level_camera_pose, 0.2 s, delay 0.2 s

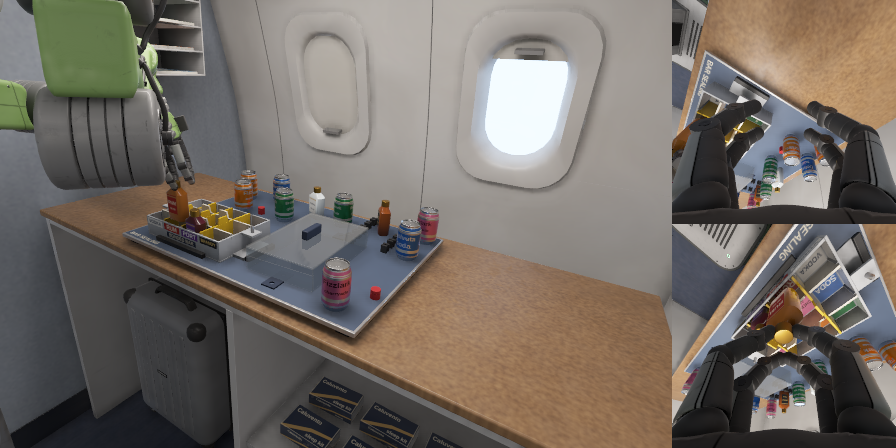R -333 262 852, 26 96 6, -25 1 97, 14, tips 18 -15 146, 18 16 146, -18 5 146, -18 -5 146. L -463 248 1047, 17 98 1, -5 0 100, 51, tips 18 33 147, 18 -33 147, -18 -32 147, -18 33 147. Base. Camera 435, 2 38 93, 100 -5 0
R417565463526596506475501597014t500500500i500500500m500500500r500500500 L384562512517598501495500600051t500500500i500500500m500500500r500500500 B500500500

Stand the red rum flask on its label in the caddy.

R417574463526596506475501597000t500516493i500479490m500477487r500523487
